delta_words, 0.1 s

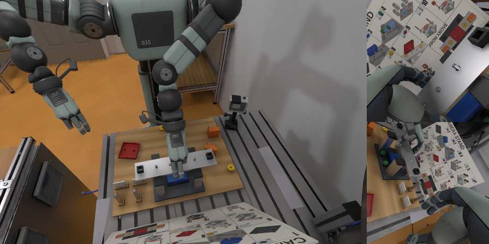R -305 412 354, -1 100 0, 67 1 -74, 44, tips 12 11 105, 20 68 106, 6 68 105, -8 34 55. L -26 515 281, 2 100 -1, -21 1 98, 65, tips 13 -3 105, 21 -80 106, 5 -80 106, -9 -36 48. Base. Camera 635, 0 75 66, 100 0 0

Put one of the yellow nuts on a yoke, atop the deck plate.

R right 0 open 1t500500500i500500500m500500500r500500500 L right 0 open 6t500503500i500498500m500499500r500501504 B500500500
